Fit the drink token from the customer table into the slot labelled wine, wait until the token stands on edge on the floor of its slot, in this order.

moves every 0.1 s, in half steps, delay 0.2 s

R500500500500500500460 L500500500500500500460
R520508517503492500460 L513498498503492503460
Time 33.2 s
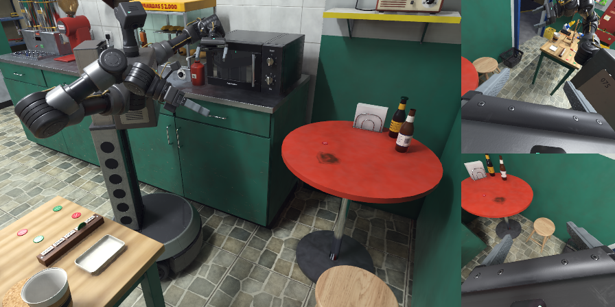C531 R478593470586550496517464408110e369581444 L474582595490540409401498510110e456569717

R551522541507478498460 L534494495509478508460
R577534558511466496469 L551490493515468510460
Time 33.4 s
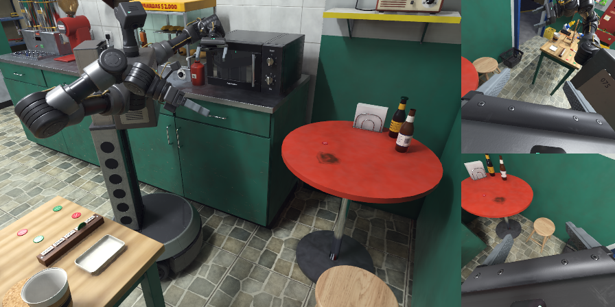C531 R478593470587550497517464408099e369581444 L475582595490540409401498510100e456569717

R586540563512462495500 L556490490517464511460
R584538564514462496500 L556490493515464510460
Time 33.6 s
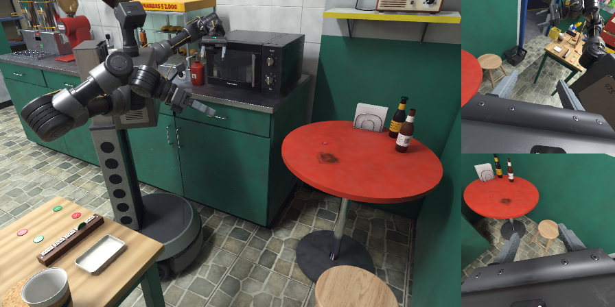C531 R486597477587549510529467410064e378585440 L480581594499545411400494498068e456565714

R580534566514462496500 L554490496515462510464
R579534568512462495500 L560492504512462508500
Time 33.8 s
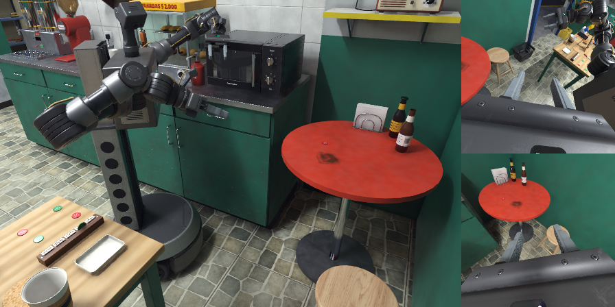C531 R495601483585547523540471413061e386589438 L486581593508550414402490485038e456560711

R579534565512464495500 L567498507510460503500
R580536566511464496500 L574506516508460497500
